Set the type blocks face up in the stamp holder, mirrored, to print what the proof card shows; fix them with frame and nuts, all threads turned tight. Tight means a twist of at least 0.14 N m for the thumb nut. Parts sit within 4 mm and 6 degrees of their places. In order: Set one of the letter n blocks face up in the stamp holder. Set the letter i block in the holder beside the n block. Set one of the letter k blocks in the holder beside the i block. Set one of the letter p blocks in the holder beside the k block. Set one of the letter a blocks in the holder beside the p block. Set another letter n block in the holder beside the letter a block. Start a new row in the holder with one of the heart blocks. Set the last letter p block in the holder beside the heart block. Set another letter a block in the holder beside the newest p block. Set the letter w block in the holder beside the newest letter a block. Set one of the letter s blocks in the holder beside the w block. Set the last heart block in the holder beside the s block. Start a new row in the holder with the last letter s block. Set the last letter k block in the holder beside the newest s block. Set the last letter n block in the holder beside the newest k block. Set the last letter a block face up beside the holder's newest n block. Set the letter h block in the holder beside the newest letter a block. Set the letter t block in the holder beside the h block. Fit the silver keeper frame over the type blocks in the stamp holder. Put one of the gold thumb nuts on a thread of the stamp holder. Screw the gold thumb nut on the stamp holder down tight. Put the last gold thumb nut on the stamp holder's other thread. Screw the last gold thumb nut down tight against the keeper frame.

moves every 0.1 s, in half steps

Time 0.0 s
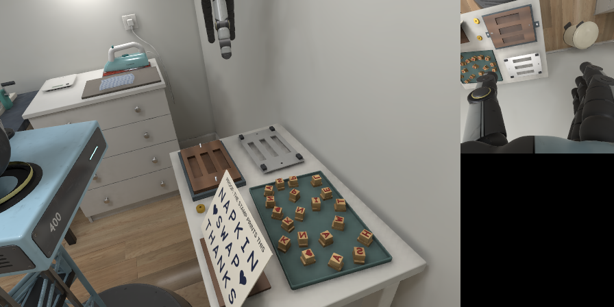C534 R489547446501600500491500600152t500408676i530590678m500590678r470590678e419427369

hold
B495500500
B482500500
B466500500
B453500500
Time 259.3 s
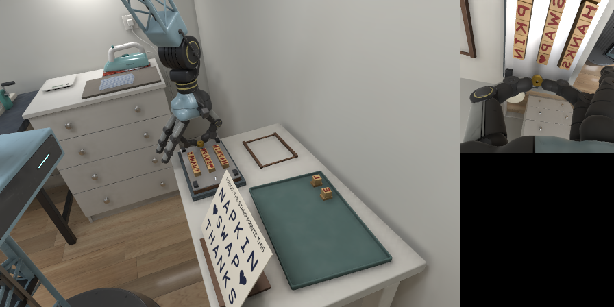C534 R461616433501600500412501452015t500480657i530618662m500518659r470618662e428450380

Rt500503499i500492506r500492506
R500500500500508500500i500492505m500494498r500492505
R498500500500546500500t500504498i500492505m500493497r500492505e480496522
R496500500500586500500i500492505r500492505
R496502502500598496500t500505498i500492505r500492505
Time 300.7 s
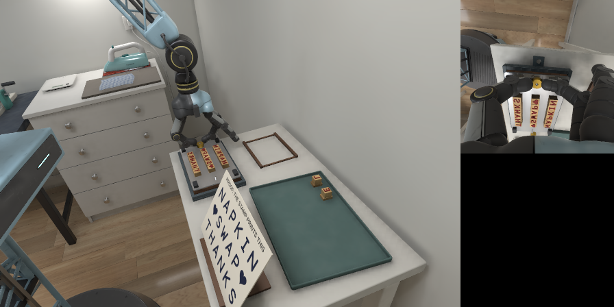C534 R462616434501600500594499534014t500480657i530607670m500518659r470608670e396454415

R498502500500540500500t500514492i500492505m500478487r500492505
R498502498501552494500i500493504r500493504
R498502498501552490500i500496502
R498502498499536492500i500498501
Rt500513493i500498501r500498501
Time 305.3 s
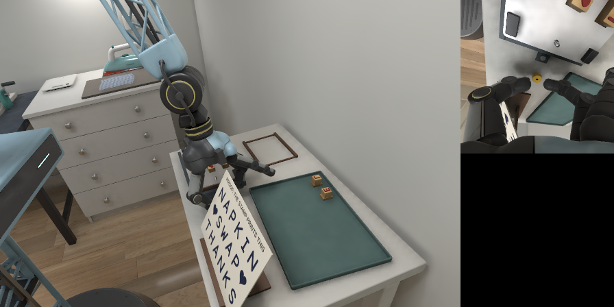C534 R482619372519597487580492559022t500477657i530625656m500522660r470625657e419448389

hold
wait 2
R504512496
R509522493498500498500
R509524493
R506514498
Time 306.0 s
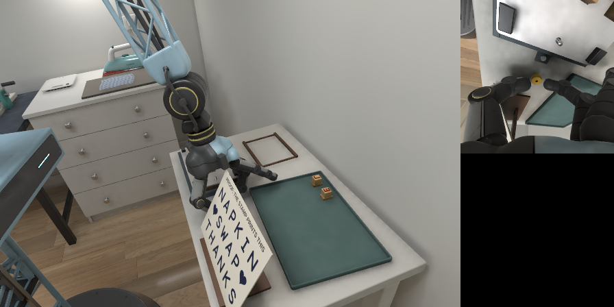C534 R483622371519597487580492559022t500477657i530625656m500522660r470625657e422450390

R502508498
R500506498t500501501m500498500
R500504500t500505501m500495500
Rm500495500
Rm500495500
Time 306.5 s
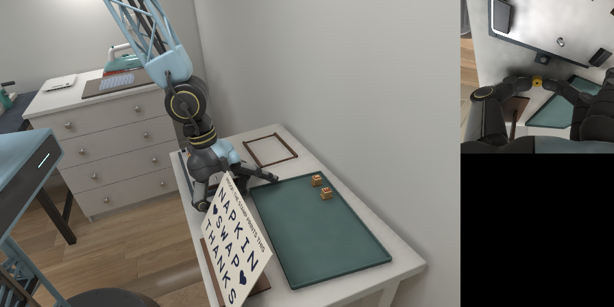C534 R483623371519597487580492559016t500479658i530625656m500518660r470625657e423451390

Rt500499499i500499501m500499499
Rt500501498i500497503m500496497r500497503
R500498500t500502498i500493506m500495497r500493506
R500482498i500493506r500493506
R498462498t500503499i500493505m500495498r500493506
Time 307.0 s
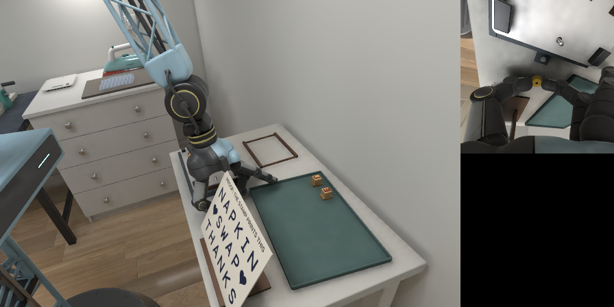C534 R483622371519597487580492559014t500479658i530619661m500517660r470619662e422450390

R496436498500496500500t500504498i500492506m500494498r500492506
R494422499500492500500i500492506m500493497r500492506e431454488
R480434498500474500500t500505498i500492505m500492497
R462458497500456500500i500492505r500493504
R455482494500446500500i500492505r500494504
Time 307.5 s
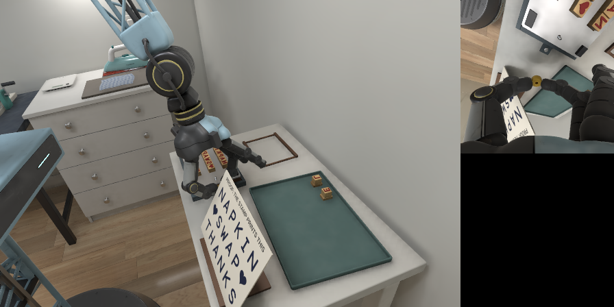C534 R480608371521597490572492569014t500479658i530609669m500517660r470611668e409439382

R455492496500442500500i500492505m500492496r500494504e492470430
R456498498500442500500i500493504r500494503e498476432
R462500501500446502500r500497502e503480434
R470500500502454502500e505486437
R478498502502458502500i500498501r500497501e507490441
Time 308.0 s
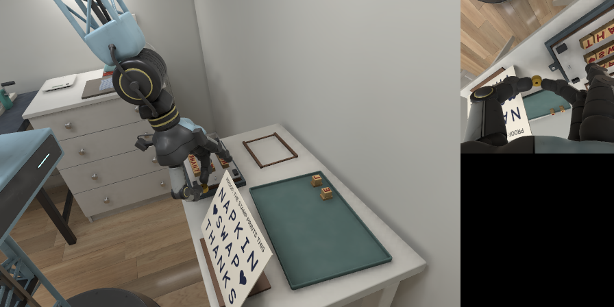C534 R469607371523597501527493596014t500479658i530599675m500517660r470603673e408433365

R476498502500458500500i500498501r500499500
R480498504500458500500
R484500505502456502500i500498500r500497501
R489500509502454502500
R491498509502452500500i500498500r500496502
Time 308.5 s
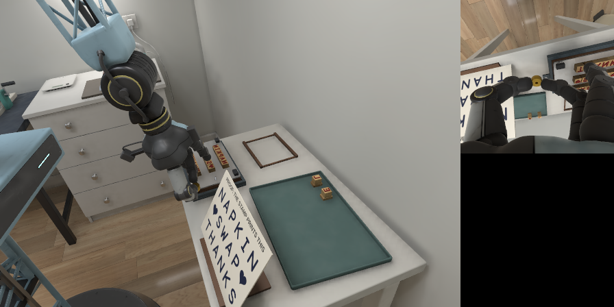C534 R464607372520598509489493599014t500479658i530596676m500517660r470598675e411431352

R491498511500450500500i500499501r500496502
R499498516500446502500
R506500522500438502500
R512500527502432500500
R523500536502420500500
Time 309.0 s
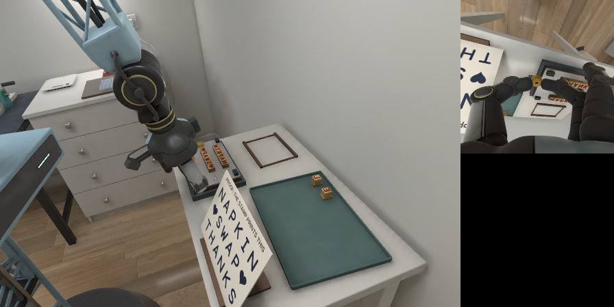C534 R464607376514598516446494584014t500479658i530595676m500517660r470595676e416433340

R538500545500412500500
R548500548500412500500
R546504546500420500500e563542467
R535514535502442500500e557540481
R522522524502464500500
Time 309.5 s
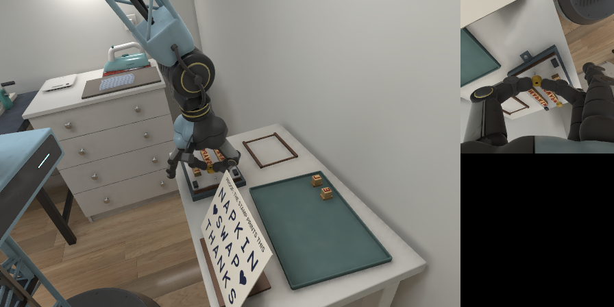C534 R474608388498598521403494523014t500479658i530595677m500517660r470595677e431442330

R509522511500484500500
R502516504
hold
hold
R500500498
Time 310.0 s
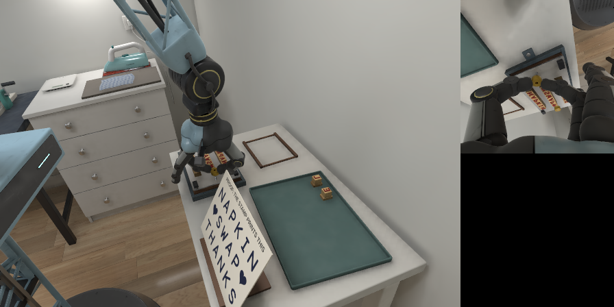C534 R475611390497598520401493516014t500479658i530595677m500517660r470595677e435445331

hold
hold
hold
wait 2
R498504500
R498510502
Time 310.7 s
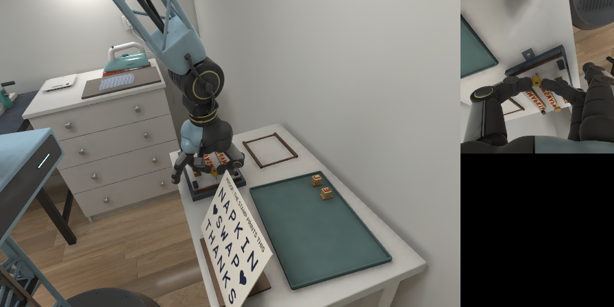C534 R475612390497598520402493516014t500479658i530595677m500517660r470595677e436446331

R498512502
R498510504
R498506504
hold
R500502500
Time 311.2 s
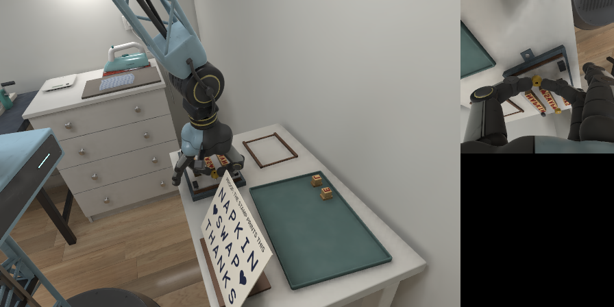C534 R474614391497598520402493516014t500479658i530595677m500517660r470595677e437447332

R498502498
R498502496
R500502496
R502504498
hold
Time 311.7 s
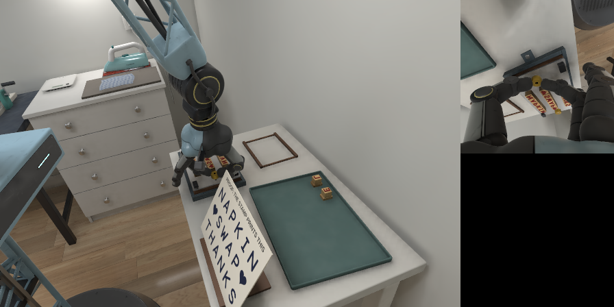C534 R474614390497598520402494516014t500479658i530595677m500517660r470595677e437447332

R502502502
R500500502
hold
R498502502
hold
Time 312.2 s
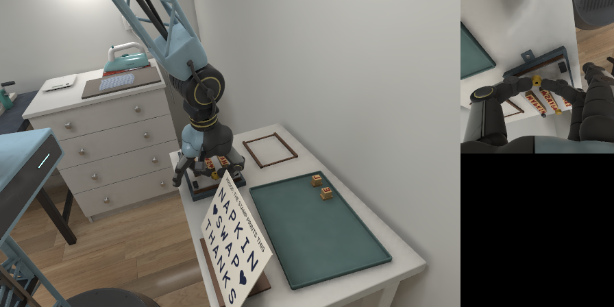C534 R474615390497598520402494516014t500479658i530595677m500516660r470595677e438447332

R498502500
hold
R500506500
R500510500
R500510500
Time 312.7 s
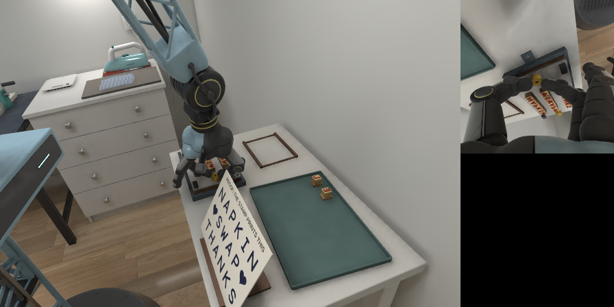C534 R475616390497598521402494516014t500480658i530595677m500517660r470595677e439448332

R500500500
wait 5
Rt500506497
R498500500t500503499m500496498
Rt500499500m500499500
Rm500501500
Rt500499500
Rt500499500m500502500
Rt500498500m500503500
Rt500496500m500504500
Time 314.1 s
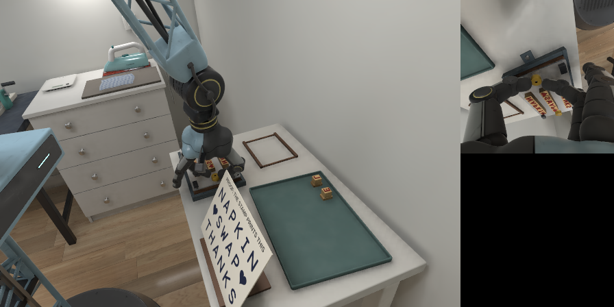C534 R474616390497598520402493516018t500478658i530595677m500519660r470595677e438448332

Rt500497500i500512493m500504500r500512493
Ri500517491r500517491
Ri500519489r500520488
R500500500494498502500i500516489r500516489
R500502502484498505500i500509493r500512490
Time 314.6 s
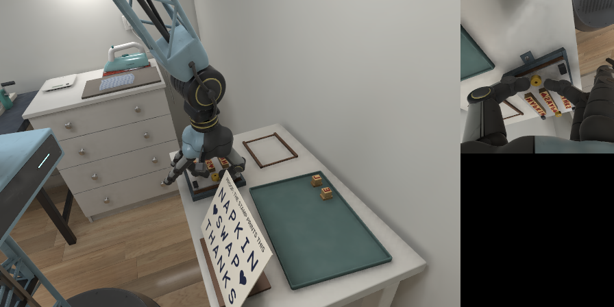C534 R474616390496598518401493516024t500475658i530617664m500522661r470617663e438448333

R500502504477498508500i500507494r500509493
R500502506473496508500t500501500i500506494m500499500r500506495
R500502502479496508500t500505500m500496500
R500502502488498503500i500503497m500494500
R500500500t500500499m500494500
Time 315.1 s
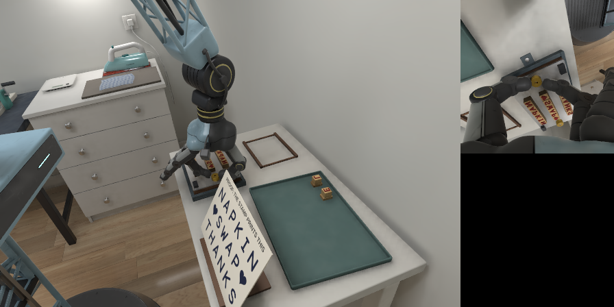C534 R474616391490599503402490515017t500478658i530624657m500518661r470622659e439448346

R498500500498500500500t500500499i500500501m500498498r500502498
R498500500t500502498i500496504m500498497r500499501
Ri500493506r500497503
Rt500504499i500493506m500497499r500496503
Ri500492506r500496503
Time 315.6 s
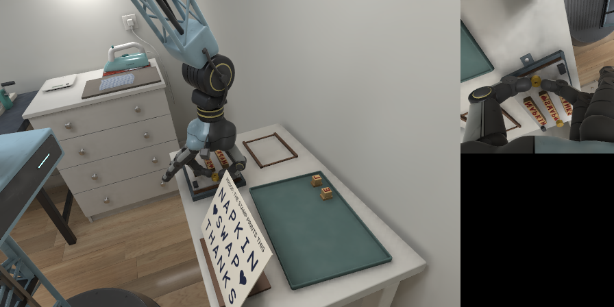C534 R474616391490599502402490515015t500478657i530618663m500516659r470618663e439448347

Ri500492506r500496503
Rt500504499i500493505m500496499r500493505
Rt500505498i500492505m500495498r500492506
R500502500503526510500t500506498i500493505m500494498r500492505
R502502498510564525500i500492505r500493504
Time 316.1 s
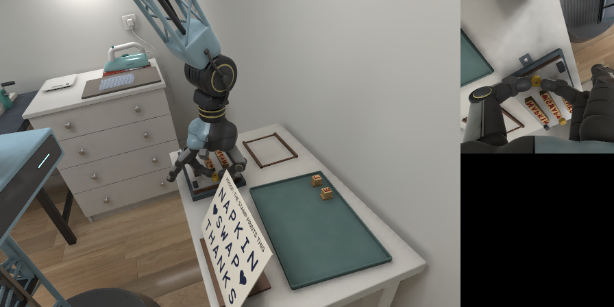C534 R474616391486599504405486526015t500478658i530607671m500516659r470608670e439449346

R502502498512598527500i500493504m500494497r500494503
R498502498509614515500i500496502m500493496r500493504e498496472
R496502500504618506500i500497502r500493504
R494502502502620502500i500496502r500493503
R494504502500620502500
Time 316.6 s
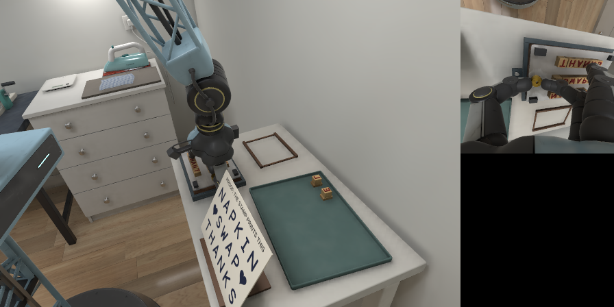C534 R475616390494597524472475593015t500479657i530599675m500517660r470597675e438447340

R494504504500620502500i500499500m500492495r500497501
R494504504498604502500i500499500r500498501
R494502504496580502500
R496502504492562505500t500504499i500497501m500491495e475490560
R496504504492554505500
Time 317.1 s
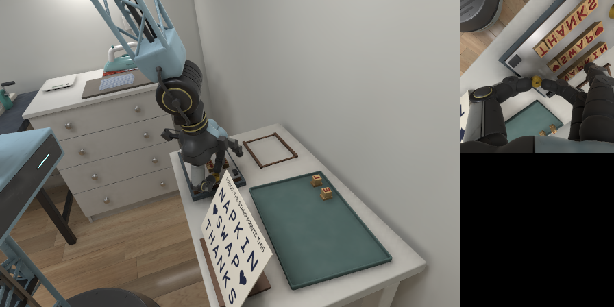C534 R475616390510598519545478587015t500479657i530596676m500517660r470595676e430442351

R496504504491550507500
R496502504491544509500e474500576
R496502504489538511500e478504568
R498502502487536511500e481506562
R498502502487536511500
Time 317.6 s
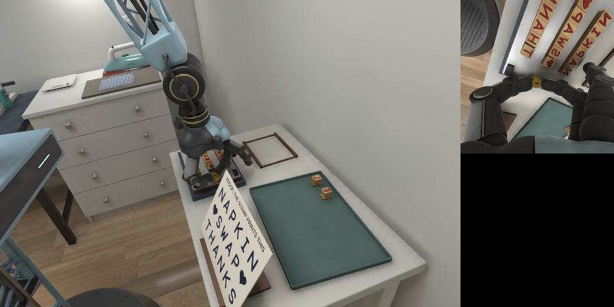C534 R475616391508599509572488568015t500479657i530595676m500517659r470595676e425442367

R498502502487534511500e490510551
R498502500489542513500
R498504500493572511500
R498504498497602508500
R496504498499616512500
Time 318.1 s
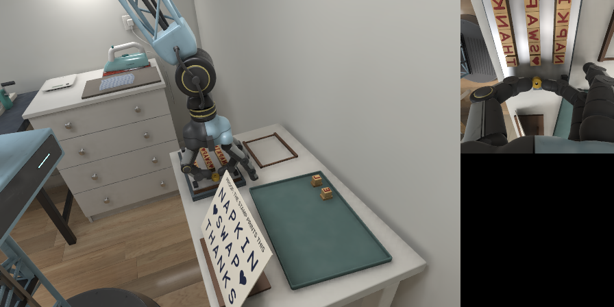C534 R475616391500600501599500511015t500480658i530595676m500518659r470595676e421445379

R496504498499608514500t500503499m500494497e496518545
R496504498499568510500t500500499m500497499
R494504499500516504500t500499500m500499500
R494504499500454494500t500498500m500500501
R494502499499410488500t500497500
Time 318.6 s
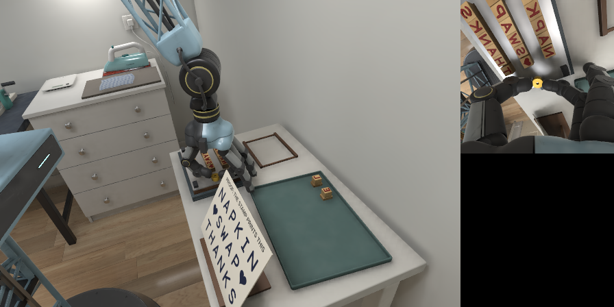C534 R475616390497600501599504484016t500480657i530595676m500519659r470595676e421446384

R496502502501388488500
R498502502501390492500m500499500
R500502500505416490500
R498498498509442487500m500499499e508488453
R498498498513458487500e508488455
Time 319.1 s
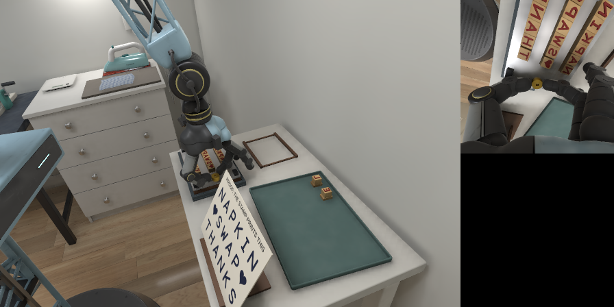C534 R475616391506600505577492563019t500477657i530595676m500519659r470595676e423443372

R500500498513462487500t500500501
R502500498513462487500e521494434
R500500496511458489500i500514492m500501501r500515492
R500498498511454493500i500517491r500517491e526502426
R502500498512452495500i500517490r500517490
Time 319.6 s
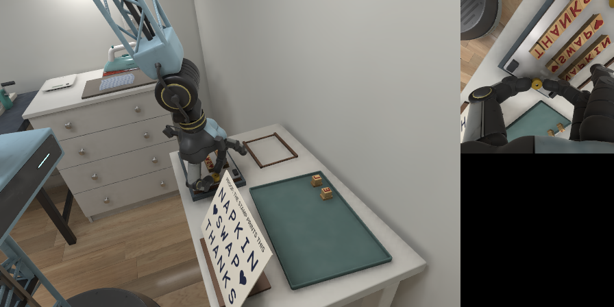C534 R474617391510598518547480586019t500477658i530609669m500520660r470609669e428442358

R504498498512452495500i500515490r500516489e530510423
R502500498510444495500i500512491r500512491
R502500500506420498500
R504500498502398500500i500503497e534522455
R506500500500386500500r500503497
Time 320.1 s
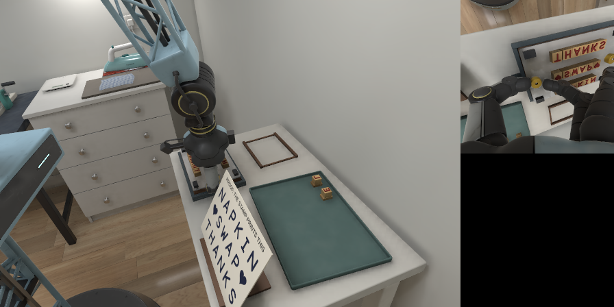C534 R474617391497597525482475595020t500477658i530622659m500520660r470621661e435445342

R502500500500384500500
R502500500500384500500e535530489
R502500500496384498500i500503498m500498500r500504496
R500500502489388487500m500499500
R498500500488404479500t500503499i500499501m500497499r500503497
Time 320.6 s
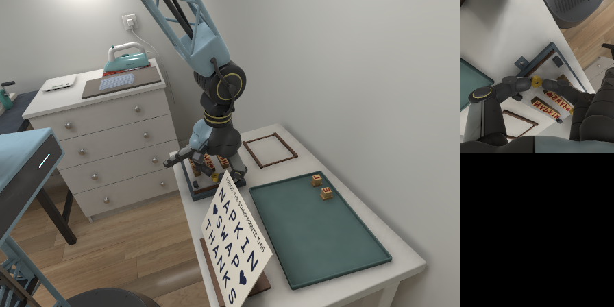C534 R475617390482598511412479543019t500477658i530625657m500519660r470620661e442451341

R496498502491444483500t500505498i500493506m500494498r500499501
R498500500i500493506m500494497r500495504
Ri500492506m500497499r500495504
Ri500492506m500497499
R500500500500512504500t500505498i500492506m500496498r500497502
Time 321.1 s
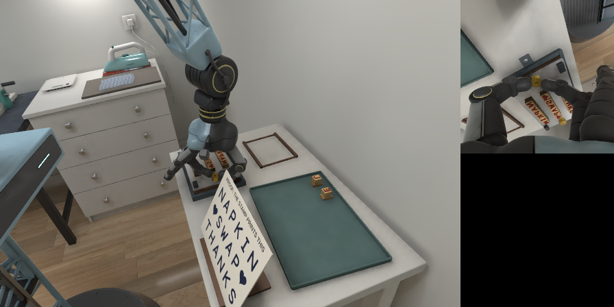C534 R474616391488599503403487520015t500478658i530615665m500516659r470615665e440449346

R500502500505548516500i500492505m500495498r500497502
R500502498510584521500t500506497i500492505m500494497r500495503
R500502498509608515500t500506498i500493504r500493504e500500472
R496502500505616508500i500492505r500493505
R494502502502618504500i500493504m500492496r500492505
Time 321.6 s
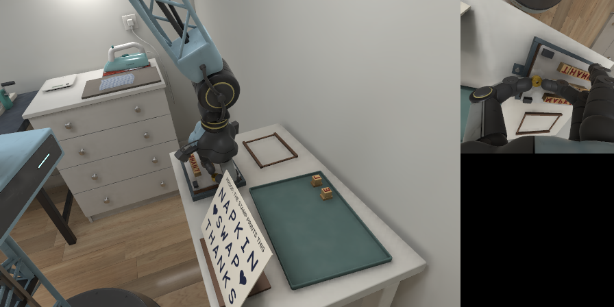C534 R475616390488597521449476583015t500479657i530602673m500517660r470607671e440449340

R494502502502618502500i500494503r500494503
R494502504500618502500i500497501r500500499
R494504504500612502500i500497501r500499500
R494504504496588502500i500497501r500496502
R494504504492564503500
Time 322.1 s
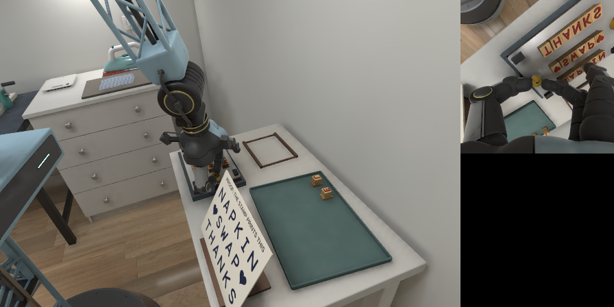C534 R475616390509597522534477591015t500479657i530596676m500517660r470600674e432443347

R495504506490552505500e472492573
R497502506490550505500r500497501
R498502504491548509500e474500574
R498502504489542511500t500504499r500497501e478502574
R498504504487538513500e482506570
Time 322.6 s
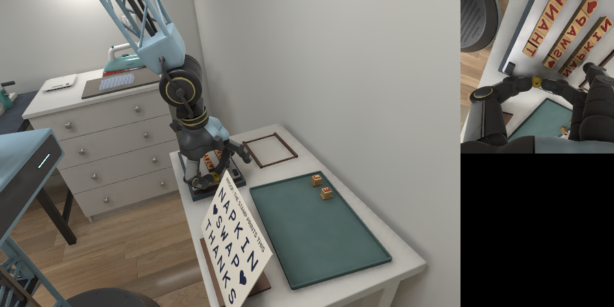C534 R475616390509599510569487571015t500479658i530595676m500517659r470595676e425442365

R498502504487538511500
R498502502487538511500e487510555
R498502502489542511500
R498504500493568511500
R498504500497598508500
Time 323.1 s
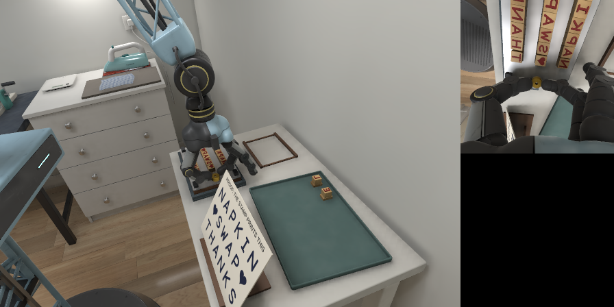C534 R475616391502600501594498533015t500480658i530595676m500517659r470595676e422444378

R496504498497616510500
R496504498499610514500t500503499m500494498
R496504498499572512500t500500499m500497499
R496504498500530506500t500499500m500499500
Rt500498500m500499500
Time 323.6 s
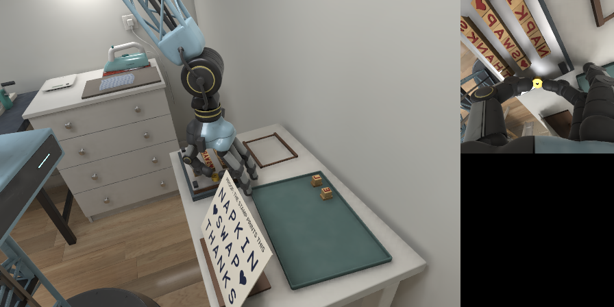C534 R475616390495600501595505471015t500480658i530595676m500519659r470595676e421447386

R496504500500492498500m500501500
R496504500500454494500t500498500
R496502500499414488500t500498500
R496500500499390488500m500499500
R498500498501388492500
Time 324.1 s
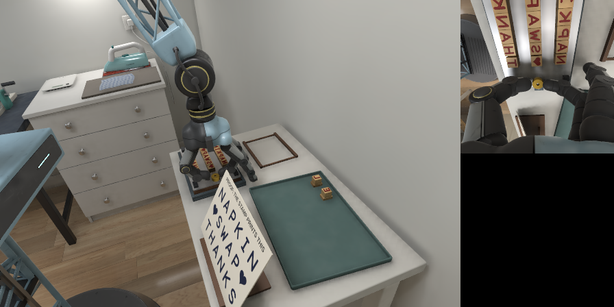C534 R475616391501600500598499521019t500478658i530595676m500520659r470595676e421445381

R500500498505414492500
R500500498509442489500e512488449
R498498500511458487500m500499500e508488453
R498500500513460487500e512490447
R502500496513462487500i500505497r500506497
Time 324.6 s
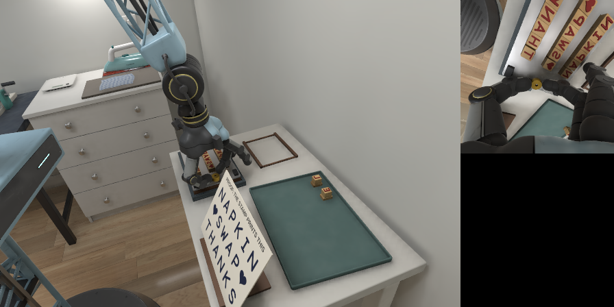C534 R475617391509599510568487572018t500478658i530595676m500519659r470595676e424442369

R500500496511458489500i500510495r500510495e524498428
R500498498511454493500i500514492m500501501r500515492e528500423
R500500498512452495500i500514492r500514492
R502500498512452495500e532508423
R502500498510444495500
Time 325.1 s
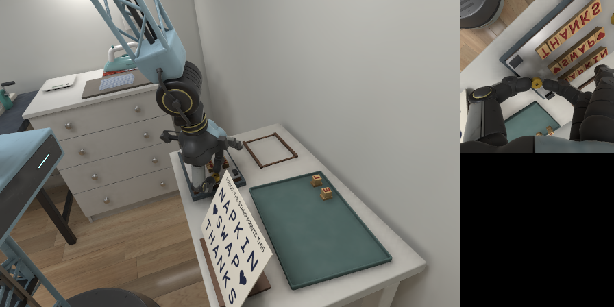C534 R474617391509597522532477592019t500477658i530613666m500520660r470612667e431443351

R502500500506420500500e531518441
R504500498502398500500
R504500500500386502500
R502500500500384502500t500501500e538528477
R504500500500384502500
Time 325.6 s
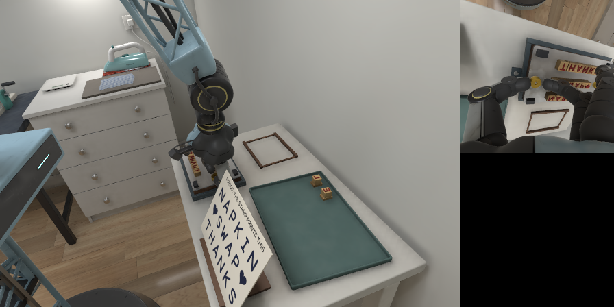C534 R474617391487597521445476580020t500477658i530613666m500520660r470613666e439448340

R502500500498384496500i500512491m500498500r500512491
R500500500491388487500m500499500
R496500502486404479500t500503499i500506495m500497499r500506495
R498500502489444483500t500505498i500497503m500494497r500497502
R498500500t500504498i500493506m500496498r500493505
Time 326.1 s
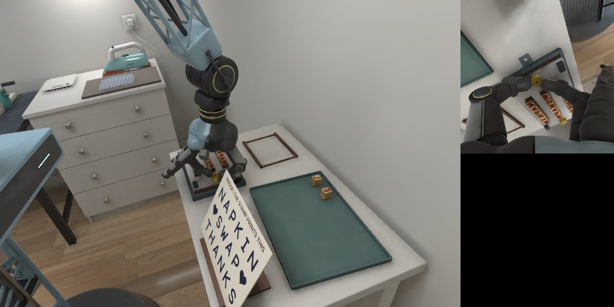C534 R474617391488599503403488520015t500478658i530620661m500516659r470618663e440450345

Rr500496503
Rt500504499i500496503m500497499r500499500
R498500498500512504500i500496503m500496498r500501499
R500502498507548515500t500505498i500496503m500495498r500501499e516512475
R500502498510584523500t500506498i500494504m500494498r500501499
